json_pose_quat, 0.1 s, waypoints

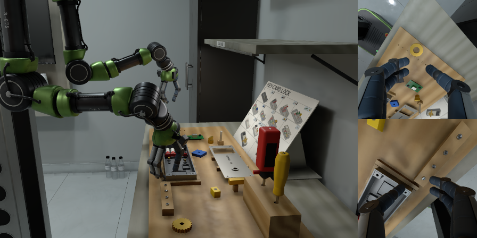R 450 -237 76, 2 -1 -100, -71 -70 -1, 46, tips 0 -32 146, 12 31 147, -12 31 147. L 472 357 167, -1 0 -100, 82 57 -1, 31, tips 0 25 146, 12 -23 147, -12 -23 147. Base. Camera 438 -1057 465, 5 96 -27, 100 -6 0
{"right": {"position": [0.450, -0.237, 0.076], "rotation": [0.001, -0.922, 0.388, -0.013], "gripper": 0.046, "thumb": [0.000, -0.032, 0.146], "index": [0.012, 0.031, 0.147], "middle": [-0.012, 0.031, 0.147]}, "left": {"position": [0.472, 0.357, 0.167], "rotation": [0.004, -0.463, -0.886, 0.003], "gripper": 0.031, "thumb": [0.000, 0.025, 0.146], "index": [0.012, -0.023, 0.147], "middle": [-0.012, -0.023, 0.147]}, "base": [0.000, 0.000, 0.000]}

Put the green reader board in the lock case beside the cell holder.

{"right": {"position": [0.443, -0.262, 0.071], "rotation": [0.000, -0.811, 0.585, -0.007], "thumb": [0.000, -0.032, 0.145], "index": [0.012, 0.031, 0.146], "middle": [-0.012, 0.032, 0.146]}, "left": {"position": [0.472, 0.358, 0.167], "index": [0.012, -0.024, 0.147]}, "base": [0.000, -0.001, 0.000]}
